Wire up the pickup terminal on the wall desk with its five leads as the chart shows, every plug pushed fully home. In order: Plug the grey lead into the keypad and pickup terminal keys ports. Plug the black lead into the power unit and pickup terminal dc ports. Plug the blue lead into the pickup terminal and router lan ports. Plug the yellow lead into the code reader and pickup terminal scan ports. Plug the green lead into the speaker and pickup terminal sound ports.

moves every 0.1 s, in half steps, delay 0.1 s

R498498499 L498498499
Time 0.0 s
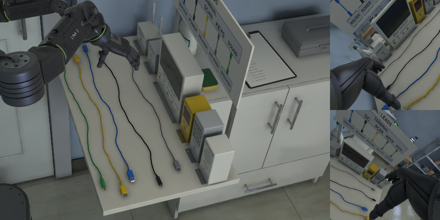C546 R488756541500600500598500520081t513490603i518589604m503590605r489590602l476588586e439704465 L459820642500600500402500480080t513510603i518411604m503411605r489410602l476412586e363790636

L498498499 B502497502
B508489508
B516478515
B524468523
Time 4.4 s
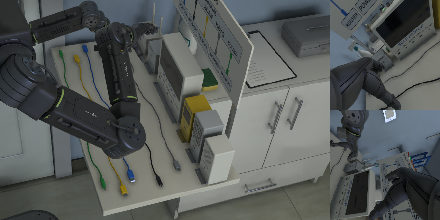C546 R508770580555582517516469594081t513490603i518589604m503590605r490590602l476588586e495767482 L484820630500600500410500457080t513510603i518411604m503411605r489410602l476412586e392790602

R538550419484536477500e335618509
R539566396475540483500e335596504
R535578381466542489500e341574499
R525584374463540494500e354554498
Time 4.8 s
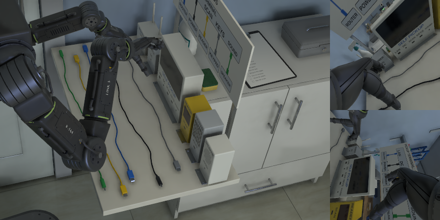C546 R514777568566575501529474592081t513490603i518589604m503590605r490590602l476588586e470787484 L484820630500600500410500457080t513510603i518411604m503411605r489410602l476412586e392790602

R515582378460536499500e371536497
R506572388463530501500e393524497
R500558408469524503500e418514500
R496540435476516503500e444508501
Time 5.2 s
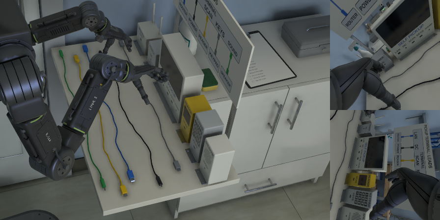C546 R517790549564573474545492589081t513490603i518589604m503590605r490590602l476588586e449795484 L484820630500600500410500457080t513510603i518411604m503411605r489410602l476412586e392790602

R497522462
hold
hold
hold
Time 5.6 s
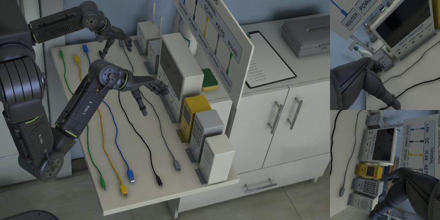C546 R516794542561571465550500587081t513490603i518589604m503590605r490590602l476588586e442796483 L484820630500600500410500457080t513510603i518411604m503411605r489410602l476412586e392790602

hold
hold
hold
R498498496
hold
hold
R498498496
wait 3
L498494503503504499500
L498486511510514500500e501500498
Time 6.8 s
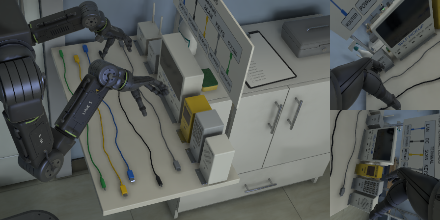C546 R516794542561571465550500587081t513490603i518589604m503590605r490590602l476588586e441796483 L484820630500600500410500457080t513510603i518411604m503411605r489410602l476412586e392790602

L494472523518526498500e502502497
L491460538528540497500e504504491
L486448553540550498500e502504489
L479438566552558499500e503504488
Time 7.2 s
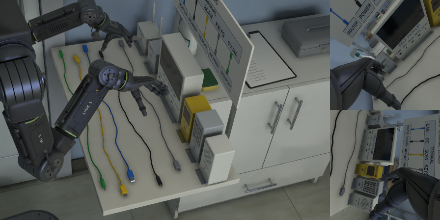C546 R516794542561571465550500586081t513490603i518589604m503590605r490590602l476588586e441796483 L483816634502600510404504472080t513510603i518411604m503411605r489410602l476412586e392791601

L474430574562562498500e502504487
L469428578567562497500e502504487
L464430577570558499500e502506487
L462436573569552501500e502504487
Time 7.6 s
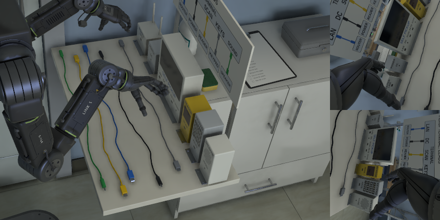C546 R516794542561571465550500587081t513490603i518589604m503590605r490590602l476588586e441796483 L480805647511591539401509507080t513510603i518411604m503411605r489410602l476412586e392791599

L465442563562542501500e502504489
L471454550551530503500e501502491
L478468533535520502500e502502494
L486482517521510502500
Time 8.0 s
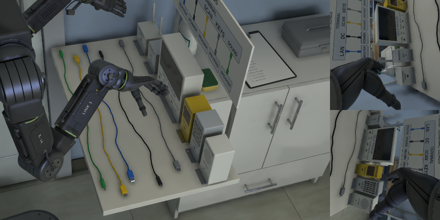C546 R516794542561571465550500587081t513490603i518589604m503590605r490590602l476588586e441796483 L475795658523575562405503532080t513510603i518411604m503411605r489410602l476412586e392792598

hold
hold
hold
L499498497
hold
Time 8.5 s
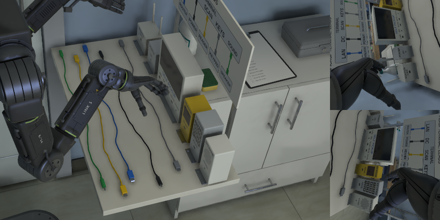C546 R516794542561571465550500587081t513490603i518589604m503590605r490590602l476588586e441796483 L474794660524571566406500535080t513510603i518411604m503411605r489410602l476412586e392792597

hold
hold
L499496494
hold
hold
L498498496
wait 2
R498502499 L499502497
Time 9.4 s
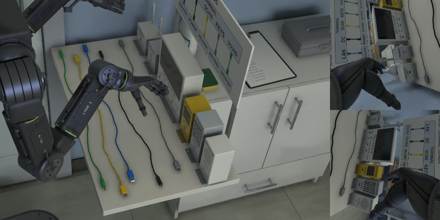C546 R516794542561571465550500587081t513490603i518589604m503590605r490590602l476588586e441796483 L474794660524571566406500535080t513510603i518411604m503411605r489410602l476412586e392792597

R499512497e501514503 L499512497e502514501
R499528497e501530503 L499528497e502530501
R499548497e499546502 L498546499e500546500
R498562499e497554498 L498560499e499554497
